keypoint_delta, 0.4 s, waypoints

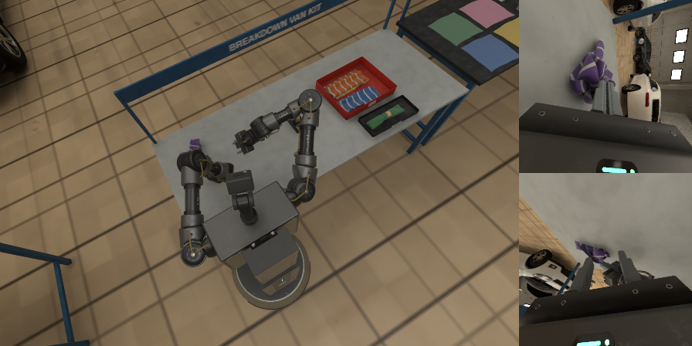R -232 1223 773, -54 81 21, 40 47 -79, 45. L -473 1334 774, -62 36 70, 9 -85 52, 2. Base. Camera 1407, -8 89 45, 100 9 0

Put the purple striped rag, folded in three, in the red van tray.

R500500500498497502495498501 L498490501503496505501503500
